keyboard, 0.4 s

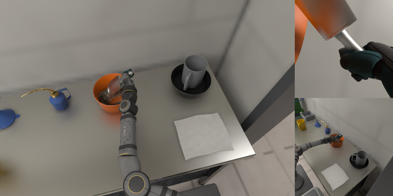R -60 795 652, 48 36 80, -62 -49 61, 0, tips 35 70 71, 20 37 56, 3 36 56. Camera 963, 0 84 54, 100 0 0

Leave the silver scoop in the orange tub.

> a6 f25 s1 j1
